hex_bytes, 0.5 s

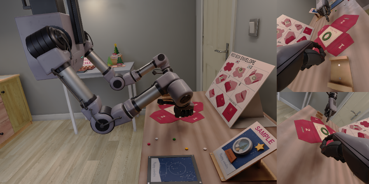R 152 428 760, 2 100 6, 32 -7 95, 0, tips 33 78 95, 26 110 121, 5 40 64, -11 38 59, -27 36 55. L 180 424 1104, 6 100 1, -42 2 91, 0, tips 33 -78 94, 26 -110 121, 5 -40 64, -11 -37 59, -27 -36 55. Base. Camera 456, -3 33 94, 99 10 0

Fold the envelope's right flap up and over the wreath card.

8018048FD800800800FF88008008008008008008008008008008008008008008008227EE8E679580A809FFF800800800800800800800800800800800800800800800800800800
